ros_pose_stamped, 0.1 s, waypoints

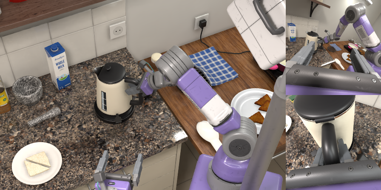R 501 -424 164, 78 -2 -63, -2 -100 0, 28. L 348 65 441, 10 -99 -8, -98 -11 14, 94. Camera 76 704 1544, 20 -61 -76, -95 -31 0
right_pose: {position: {x: 0.5011, y: -0.4238, z: 0.1639}, orientation: {x: 0.902, y: -0.007, z: 0.431, w: 0.006}}
right_gripper: {position: 0.0279}
left_pose: {position: {x: 0.3479, y: 0.0654, z: 0.4413}, orientation: {x: 0.579, y: -0.450, z: 0.471, w: 0.491}}
left_gripper: {position: 0.0940}

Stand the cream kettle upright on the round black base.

right_pose: {position: {x: 0.4987, y: -0.4224, z: 0.1519}, orientation: {x: 0.899, y: -0.005, z: 0.439, w: 0.003}}
right_gripper: {position: 0.0002}
left_pose: {position: {x: 0.3465, y: 0.0664, z: 0.4416}, orientation: {x: 0.578, y: -0.450, z: 0.471, w: 0.491}}
